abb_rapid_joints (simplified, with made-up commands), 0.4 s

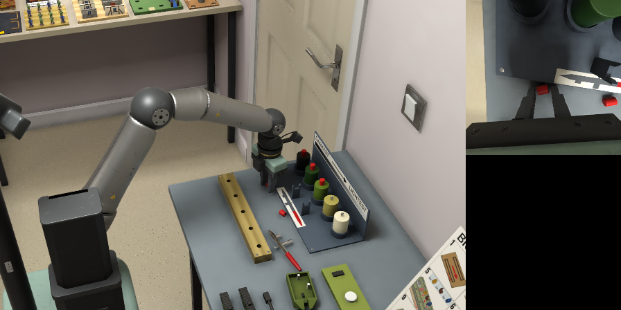R joints 68 32 -10 90 6 59 -5, 180 -541 14, 0 0 -100, -97 -25 0, 26. Torso joints 336. Base. Camera -1084 -27 1241, 74 -24 -63, -30 -95 1
MoveAbsJ [68.3,31.9,-10.1,89.5,6.1,59.1,-4.7], v10, fine, tool0;
g_MoveTo 26.0;
Set_torso [336.2];
Set_base [0.0,0.0,0.0];

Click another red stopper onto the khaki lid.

MoveAbsJ [68.3,31.9,-10.2,89.5,6.2,59.1,-4.4], v10, fine, tool0;
g_MoveTo 11.0;
Set_base [-0.2,0.0,0.0];
